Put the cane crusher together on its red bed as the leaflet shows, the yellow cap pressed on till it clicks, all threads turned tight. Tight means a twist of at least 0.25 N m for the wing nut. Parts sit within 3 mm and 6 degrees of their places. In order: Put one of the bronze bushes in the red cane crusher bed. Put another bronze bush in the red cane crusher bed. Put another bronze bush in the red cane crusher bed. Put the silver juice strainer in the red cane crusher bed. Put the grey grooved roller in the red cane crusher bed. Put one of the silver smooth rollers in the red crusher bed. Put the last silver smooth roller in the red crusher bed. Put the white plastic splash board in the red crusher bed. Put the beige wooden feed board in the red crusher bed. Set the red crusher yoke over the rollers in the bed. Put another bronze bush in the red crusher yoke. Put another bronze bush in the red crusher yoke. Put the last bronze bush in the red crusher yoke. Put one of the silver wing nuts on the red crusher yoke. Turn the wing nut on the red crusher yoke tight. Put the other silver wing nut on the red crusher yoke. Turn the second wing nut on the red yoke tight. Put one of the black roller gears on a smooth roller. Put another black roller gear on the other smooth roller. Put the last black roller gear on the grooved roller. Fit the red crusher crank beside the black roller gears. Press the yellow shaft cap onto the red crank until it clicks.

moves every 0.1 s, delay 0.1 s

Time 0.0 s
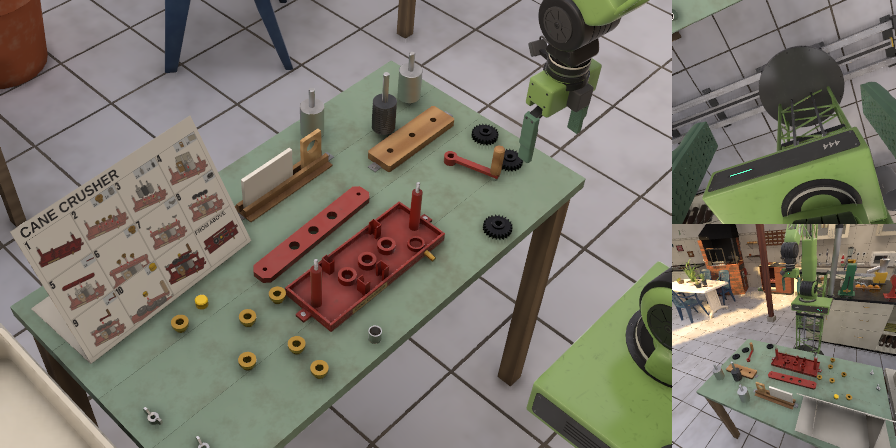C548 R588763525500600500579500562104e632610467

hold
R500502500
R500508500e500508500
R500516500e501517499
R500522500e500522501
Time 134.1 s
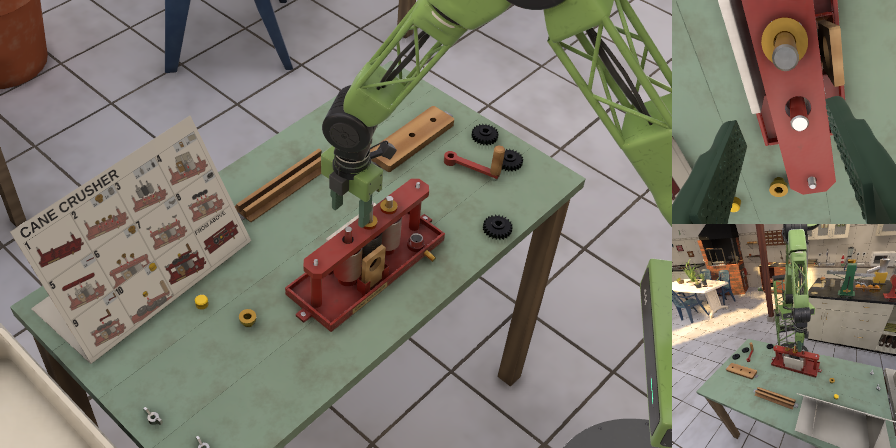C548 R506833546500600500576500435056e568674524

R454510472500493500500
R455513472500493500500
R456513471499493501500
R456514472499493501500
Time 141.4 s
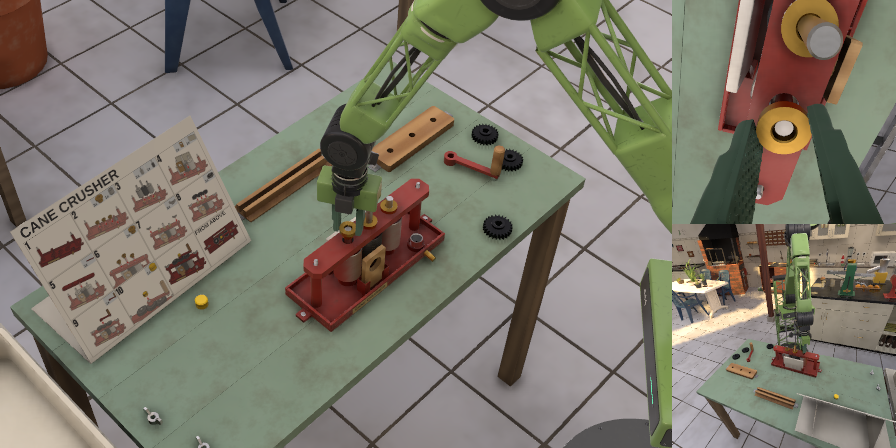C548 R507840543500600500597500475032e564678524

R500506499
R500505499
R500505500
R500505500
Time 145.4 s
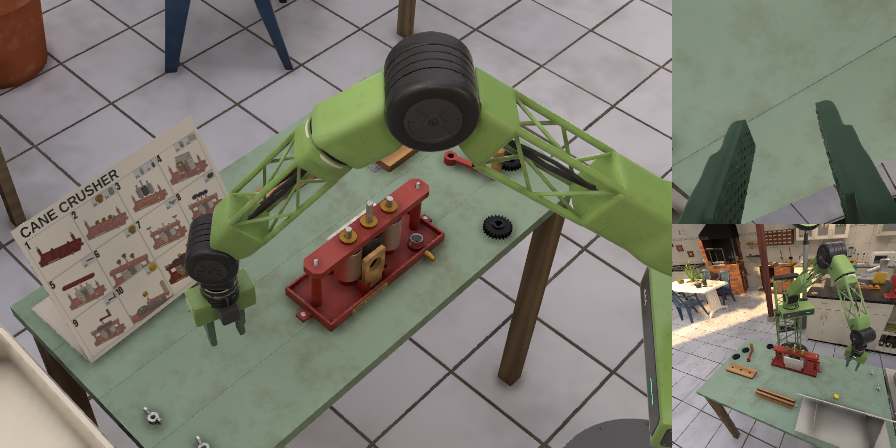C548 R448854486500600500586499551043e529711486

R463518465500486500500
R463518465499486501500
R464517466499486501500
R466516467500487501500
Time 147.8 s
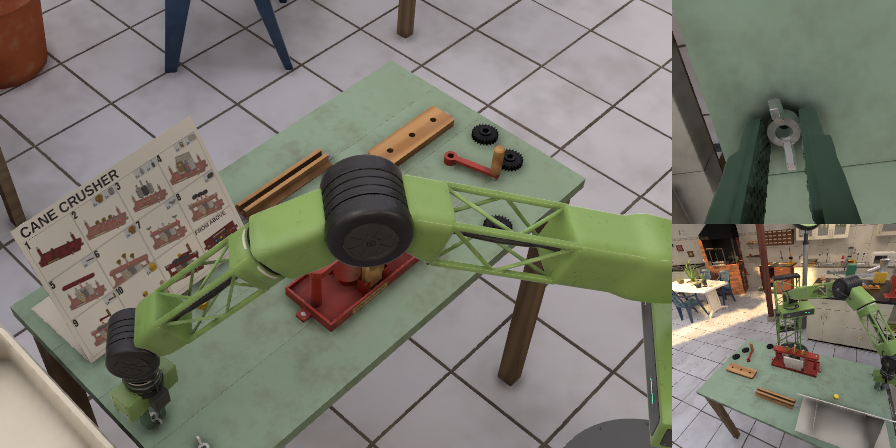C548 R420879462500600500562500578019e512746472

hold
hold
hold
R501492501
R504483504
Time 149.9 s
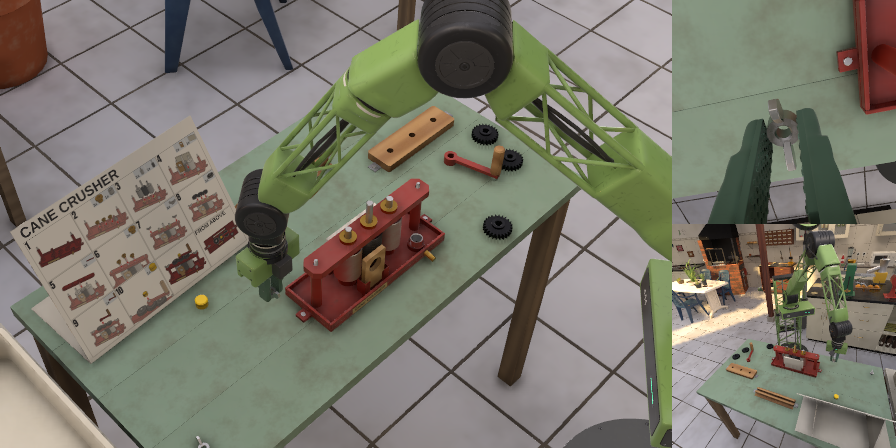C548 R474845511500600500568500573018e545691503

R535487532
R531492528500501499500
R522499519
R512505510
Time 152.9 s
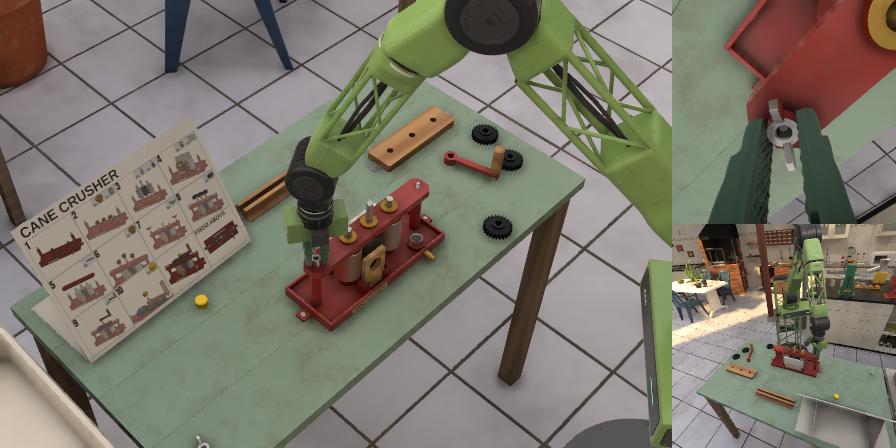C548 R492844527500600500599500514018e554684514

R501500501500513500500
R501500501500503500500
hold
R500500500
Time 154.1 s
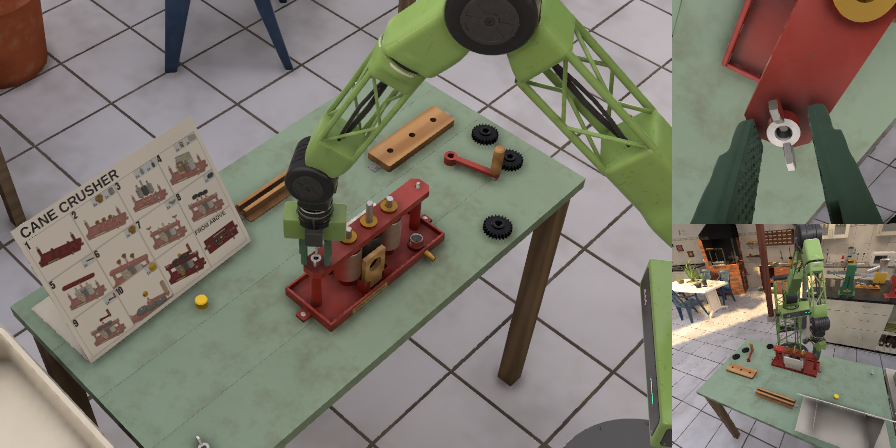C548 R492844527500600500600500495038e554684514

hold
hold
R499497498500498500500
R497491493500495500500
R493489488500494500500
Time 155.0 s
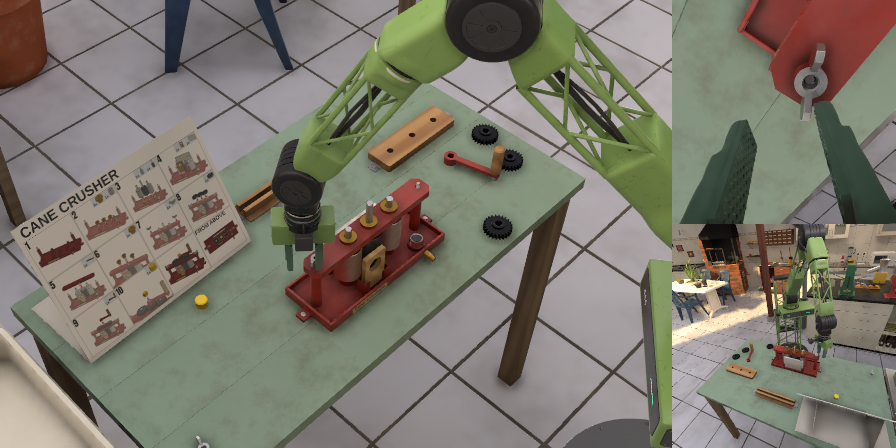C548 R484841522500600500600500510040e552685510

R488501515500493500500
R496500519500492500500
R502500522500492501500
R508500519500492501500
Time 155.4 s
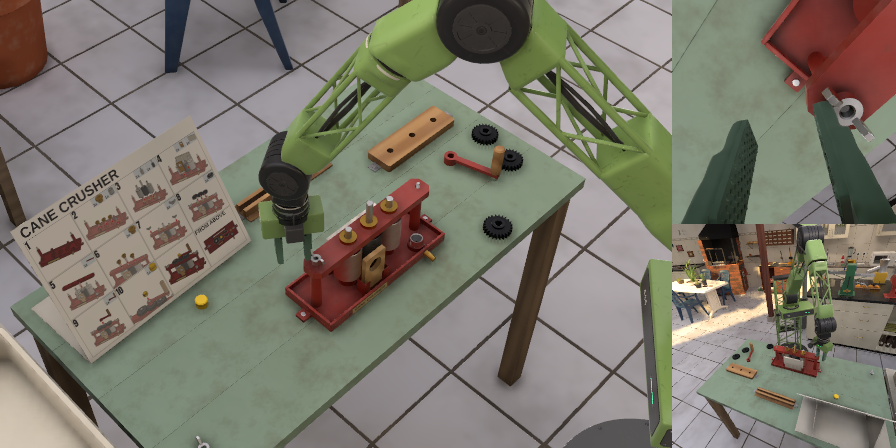C548 R482841528501600500598499519039e551687513

R518500511500492500500
R522500500500492500500
R519500488500492500500
R514500480501492499500
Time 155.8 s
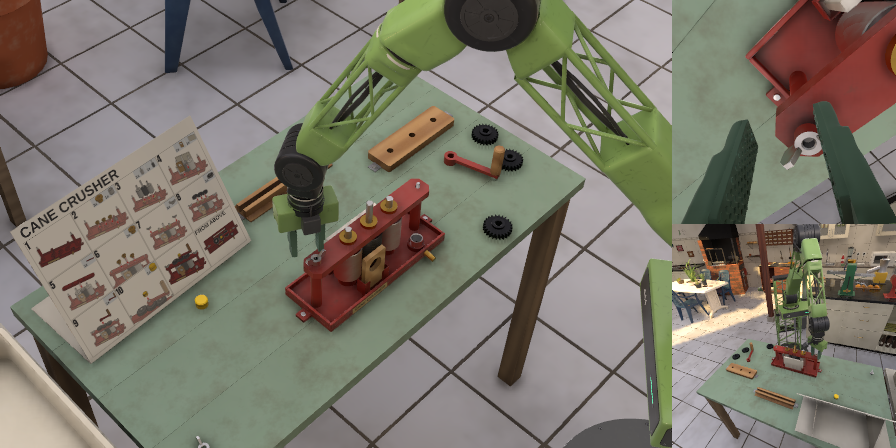C548 R488841531500600499595501531039e554685516

R509500476501492499500
R503500477500493500500
R492500479499493500500
R483500487499493499500
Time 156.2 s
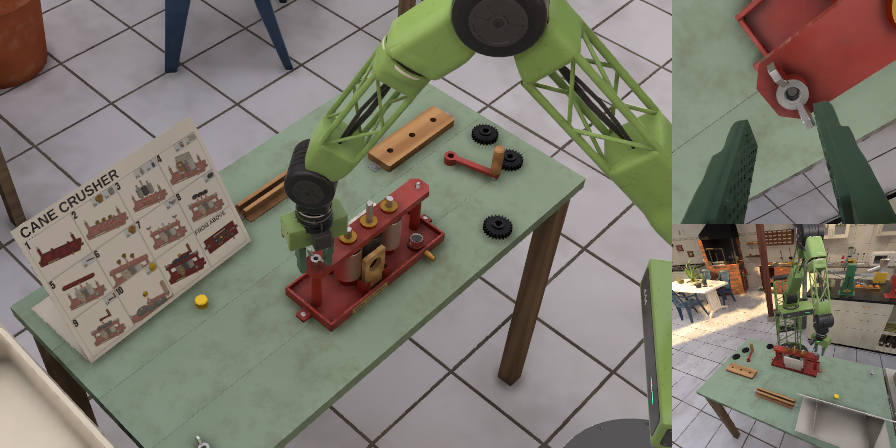C548 R491841521500600500591500541040e555682510

R480501498500493499500
R481501508500492500500
R485501514500492501500
R491500518500492501500
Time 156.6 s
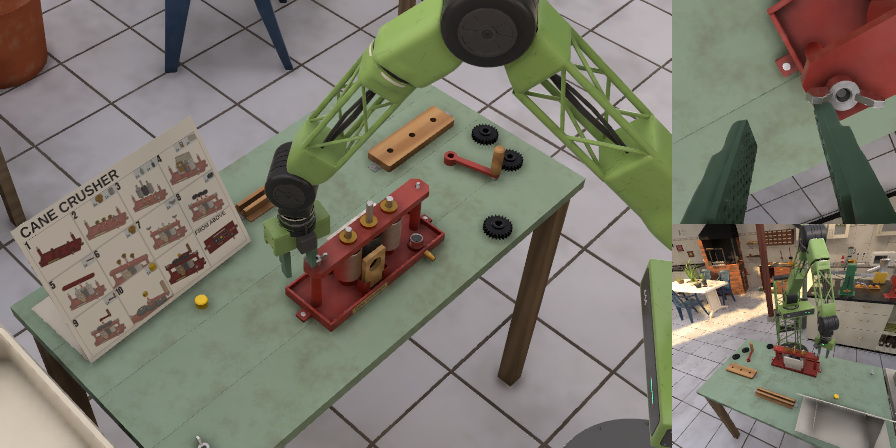C548 R483841521501600500586499552040e552685509

R500500520500492500500
R510500518500492500500
R518500511500493500500
R522500502500493500500
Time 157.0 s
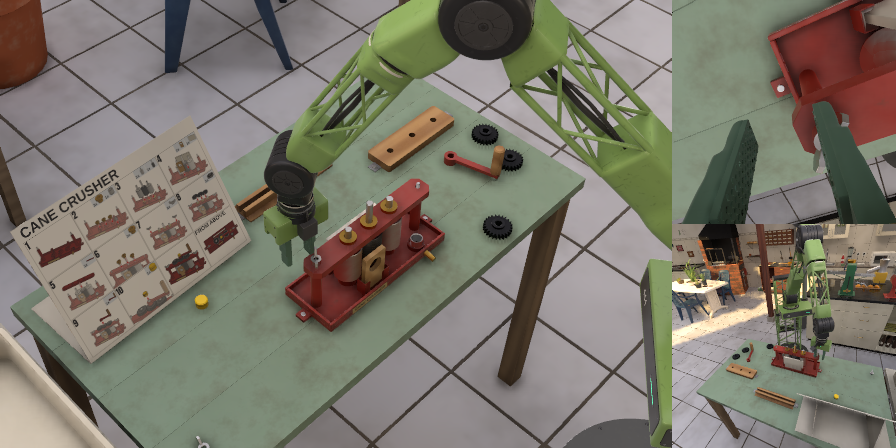C548 R484842528500600500579500561039e552686514

R521500492500492500500
R517500483500492500500
R513500479500492500500
R505500478500493499500
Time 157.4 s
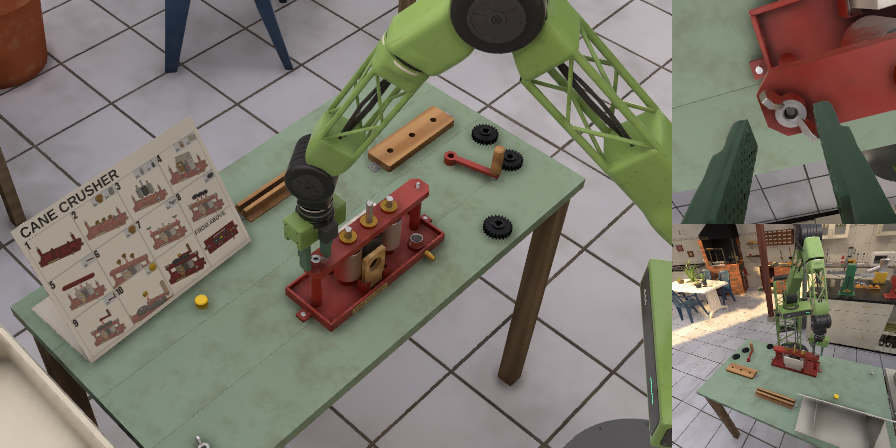C548 R492842524500600500571500570040e555683513

R492500479500493499500
R484501486500492500500
R481500498500492500500
R481500508500493500500
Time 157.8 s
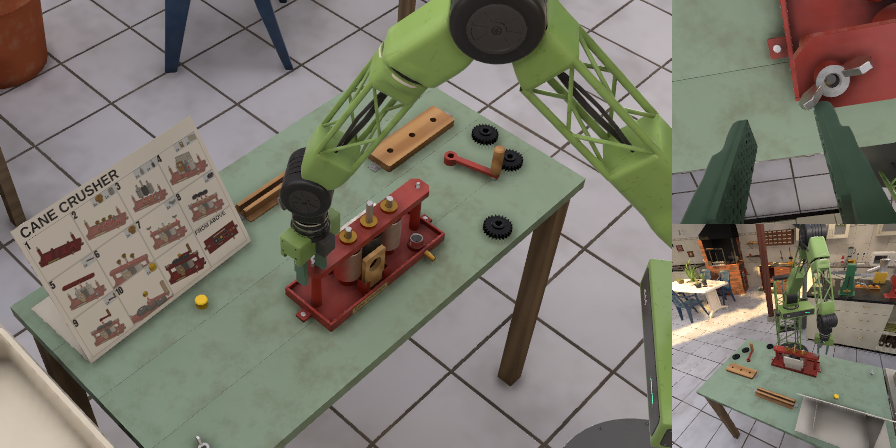C548 R489842517500600500563500578040e554683507

R481501513500493500500
R487501516500492501500
R499501520500492501500
R510499519500492501500
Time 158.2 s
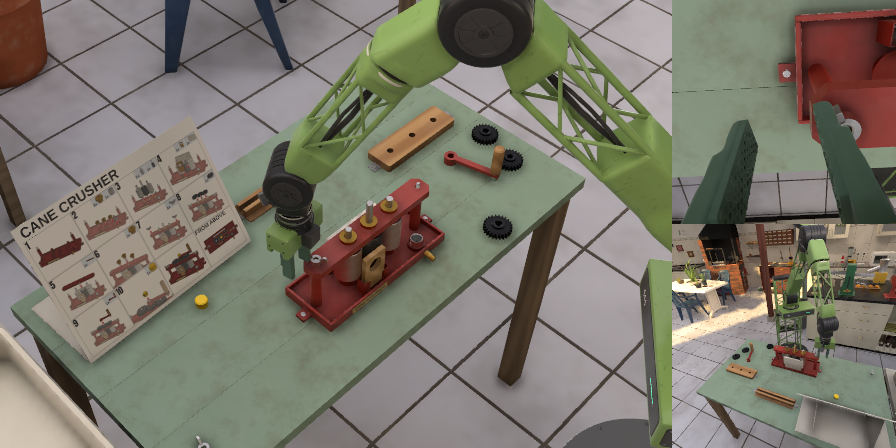C548 R483842523500600500553500584039e551686510

R518499511500492500500
R523500502500492500500
R524500495500493500500
R521500489500493499500
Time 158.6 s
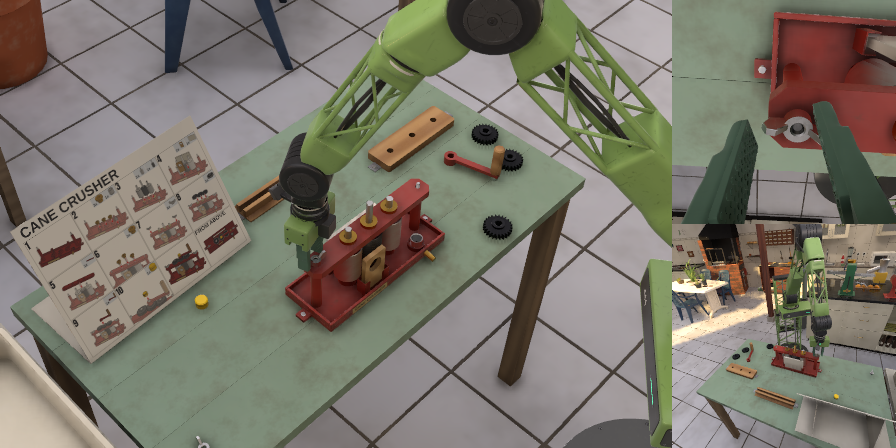C548 R491842526499600500543501590039e554684513

R514500482500492499500
R503500479500492500500
R493500480500493500500
R486500486500493500500
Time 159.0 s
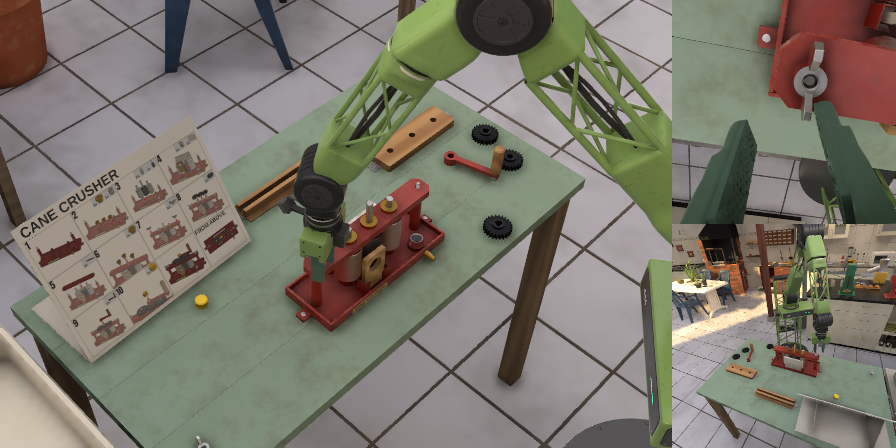C548 R495842519500600500532500595040e556681509

R481501495500492500500
R480501504500492500500
R480500510499492500500
R487500516499492500500
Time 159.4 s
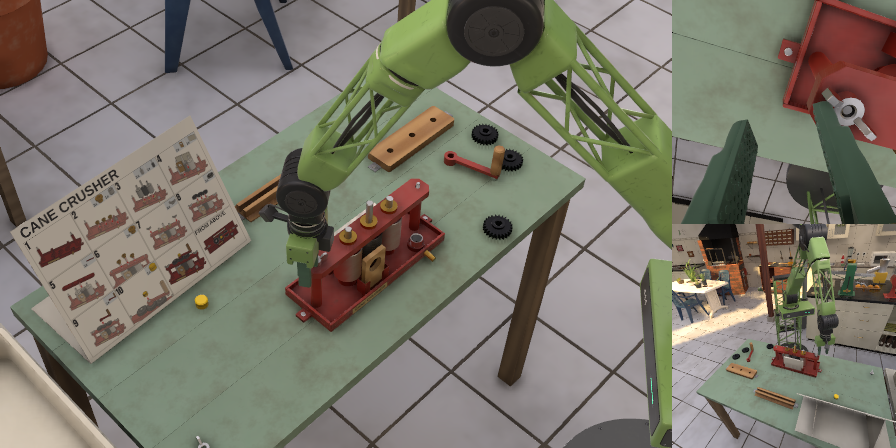C548 R488842518501600500521500598039e553684507

R498501521500493500500
R508500519500493501500
R518500513500492501500
R524500504501492500500
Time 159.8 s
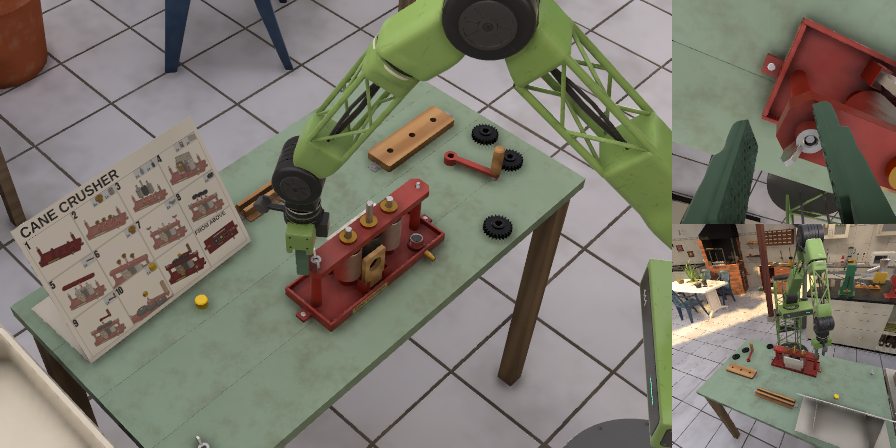C548 R488842525500600499510501599039e553685512

R526500499501492500500
R516500500500494500500
R497499505
R486501507
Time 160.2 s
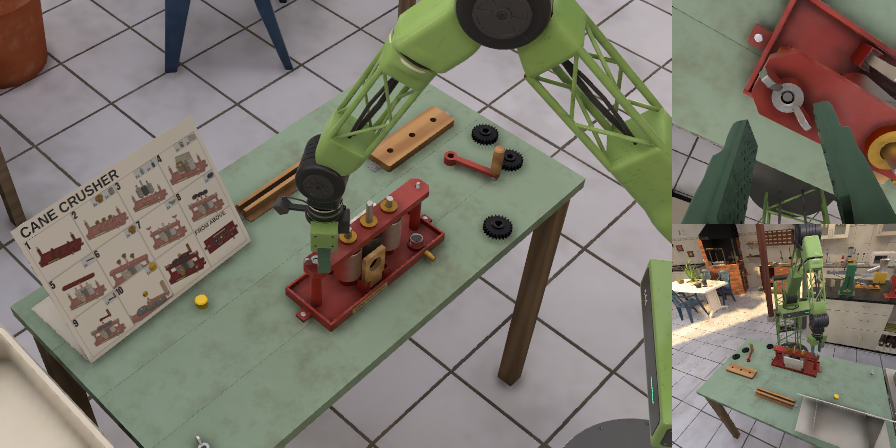C548 R495842526499600500500500600040e557681513

R491501504500500499500
hold
hold
hold
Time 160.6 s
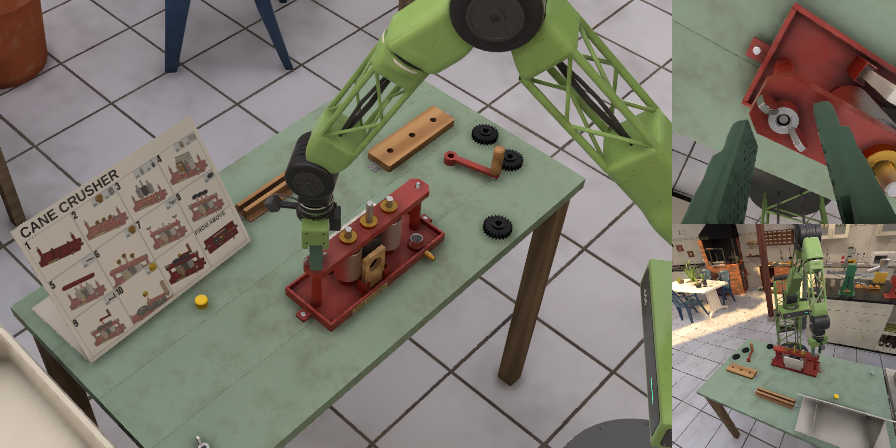C548 R492842527500600500500500600040e555683514

R500506500500500500492
R500512500500500500469
R500510501
hold
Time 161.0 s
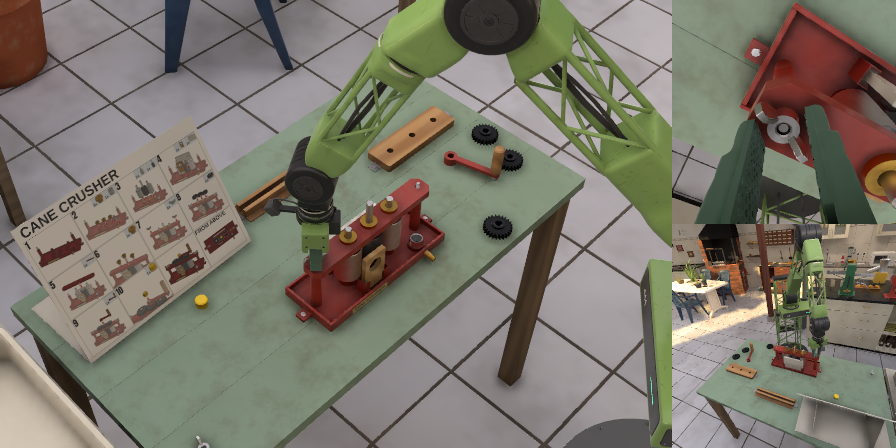C548 R492845527500600500500500600022e554685514

hold
R500499500500503500500
R500499500500517500500
R500499500500532500500
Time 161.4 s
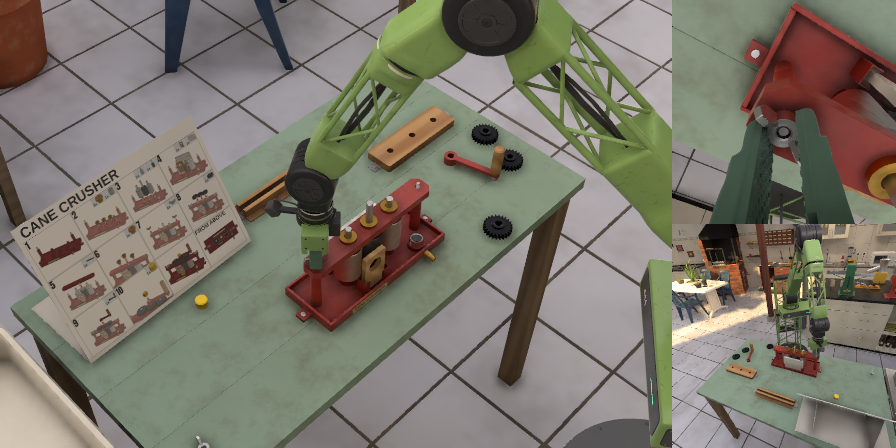C548 R492846527500600500505500600017e553685515

R500499501501539500500
R500499501501540500500
R500499501500541500500
R500499501500541500500
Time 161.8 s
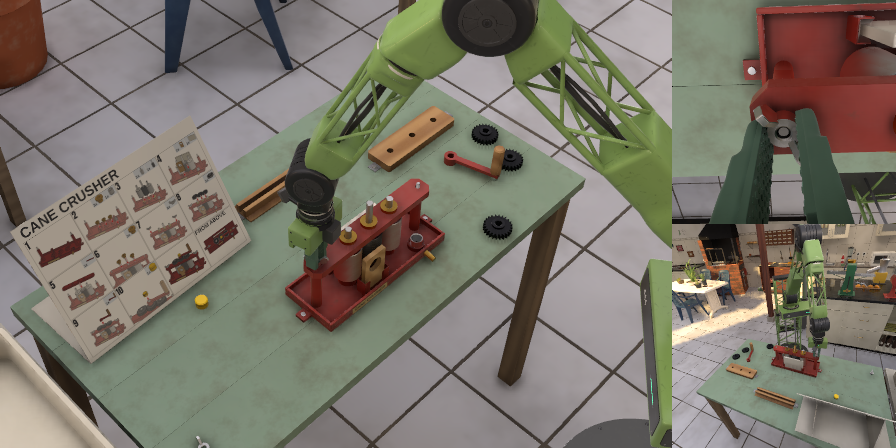C548 R492846527500600500559500581017e553685514

R501499501500540500500
R501499501500540500500
R501499501501541500500
R501499501501541500500
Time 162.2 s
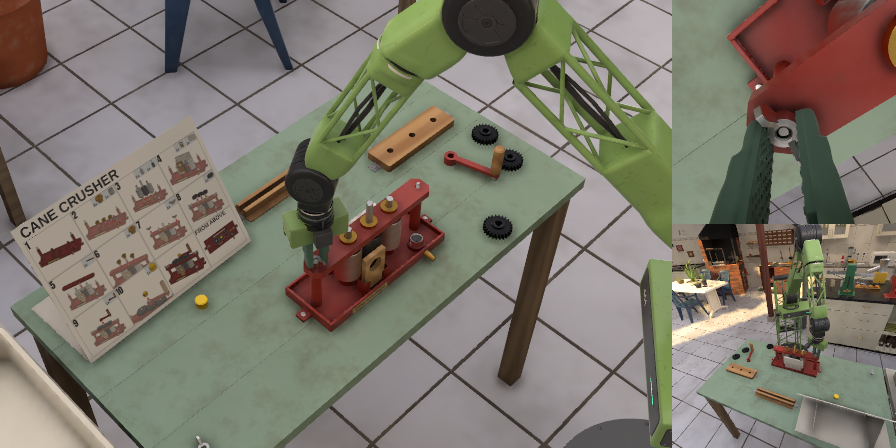C548 R492846527500600500595500532017e553685514

R501499501500541500500
R501499501500541500500
R501499501500541499500
R501499500500542499500
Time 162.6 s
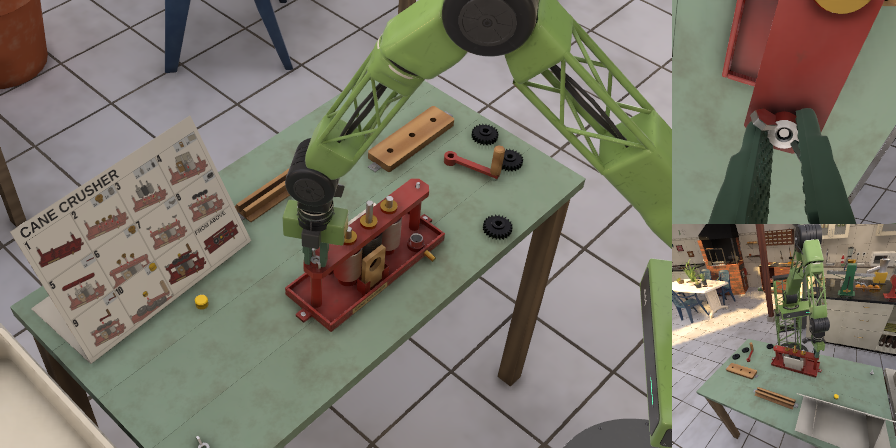C548 R492846527500600500594500466018e553685514

R501499500500540500500
R500500500500491500500
hold
hold
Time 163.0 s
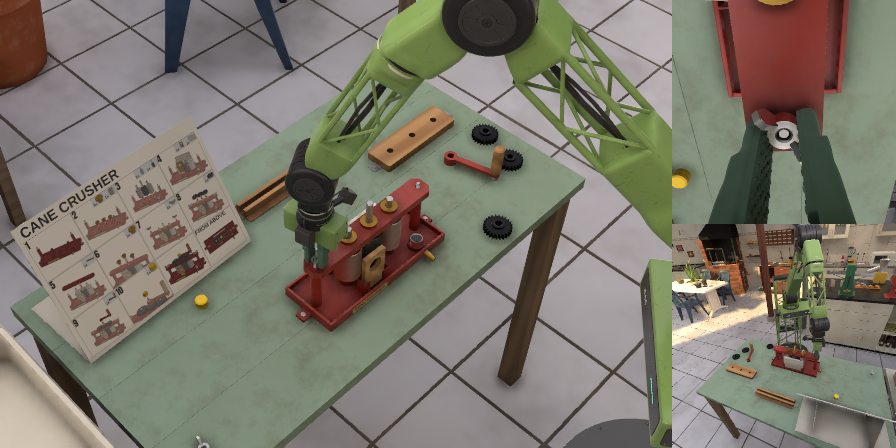C548 R492846528500600500588500452018e553685514

hold
hold
R500500500500499500522
hold
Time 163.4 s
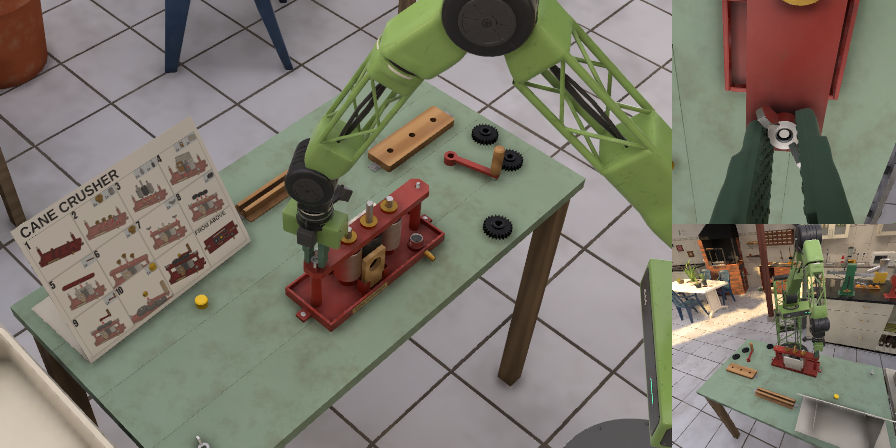C548 R492846528500600500591500458017e553685514

hold
hold
R500498500
R500490500
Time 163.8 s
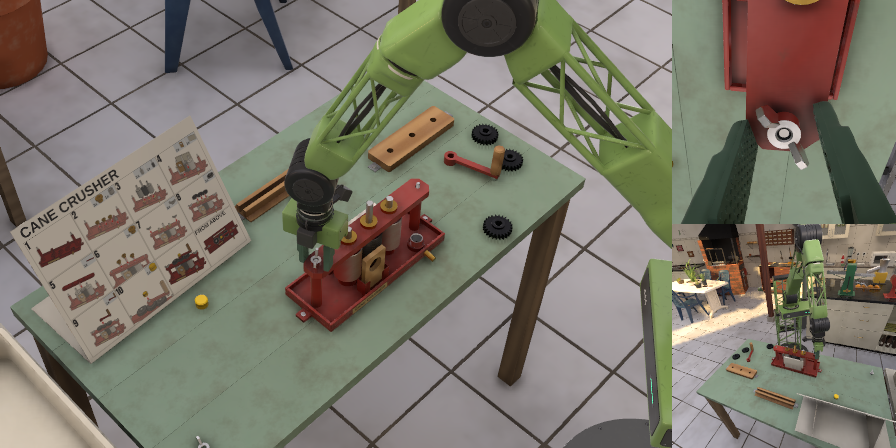C548 R492846527500600500591500459039e553685514

R500481499
R498476495500498500500
R494476489500496500503
R488483480500492500500
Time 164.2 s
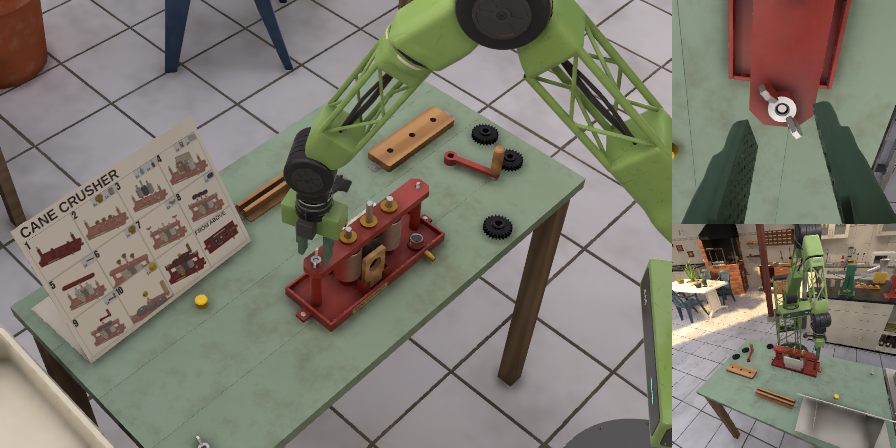C548 R491837526500600500592500461039e557681513

R483493470500488500500
R477505461500485500500
R475512456500483500500
R474517455500482500500
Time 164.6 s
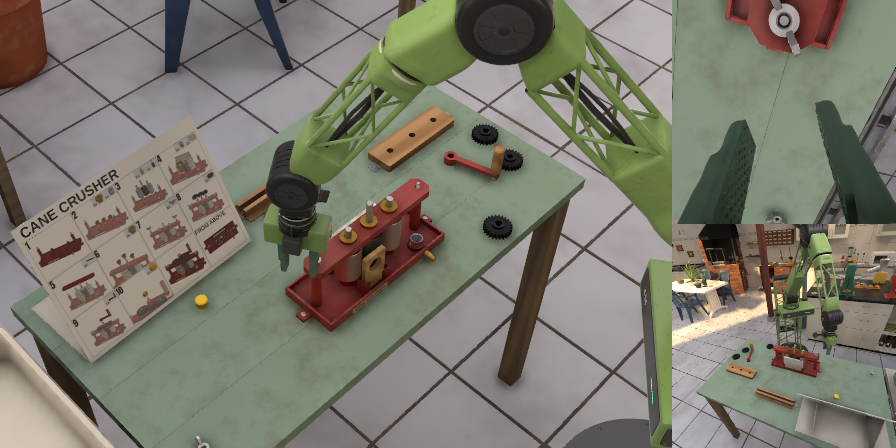C548 R483836512500600500598500479042e556681505

R474519455500482500500
R475520455499483500500
R475520455499483500500
R475520456500482501500
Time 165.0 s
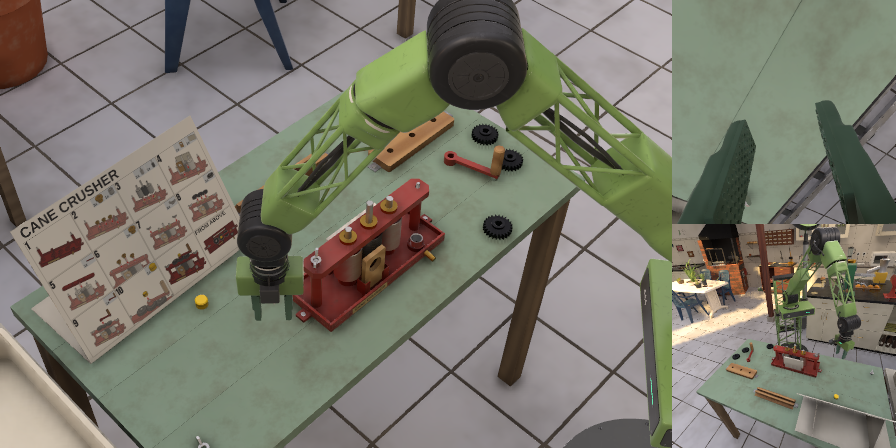C548 R472844492501600500600499505042e546690492

R475521455500482501500
R475521456500483500500
R475521456500483500500
R475520455499482501500
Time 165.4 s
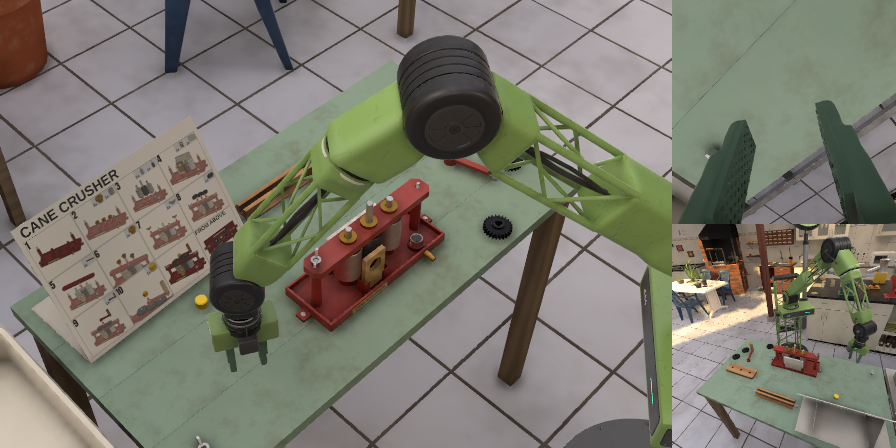C548 R461853473501600501595499532042e537700480

R475520455499482501500
R475521457500483500500
R476521458500484500500
R481518466499487501500
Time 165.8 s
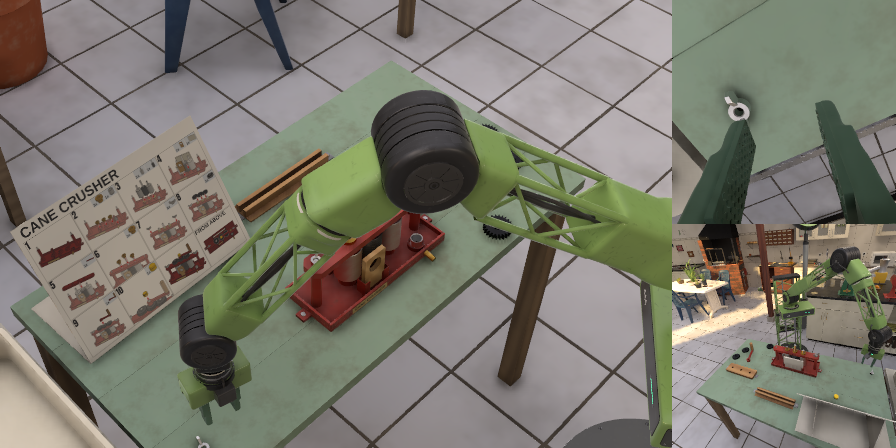C548 R451862453501600501583499556042e529713467

R487514477499491501500
R493507489500495501500
hold
hold
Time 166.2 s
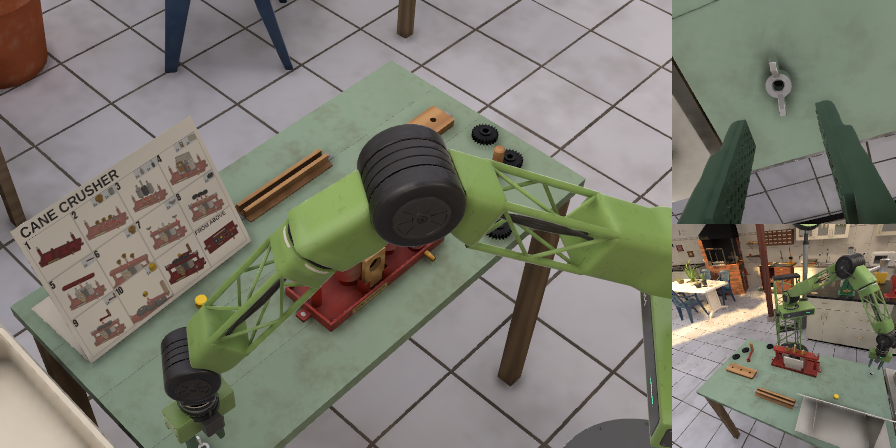C548 R446867444500600500576500565042e525721460

hold
hold
R500501500500501500500
R496507504500504500500
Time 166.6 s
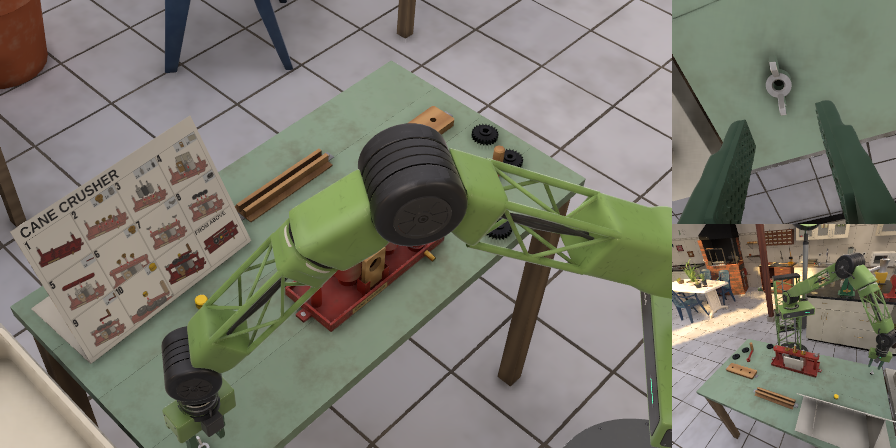C548 R446867445500600500576500565042e526721460

R493515507500506499500
R495521506499504499500
R499523502
R500519500500501501500
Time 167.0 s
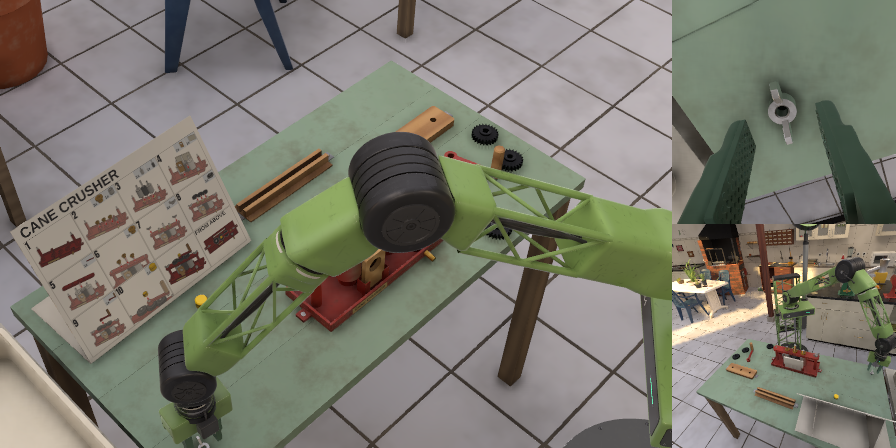C548 R444874447501600499580500560042e522726461

R500515500
R500508500
hold
hold
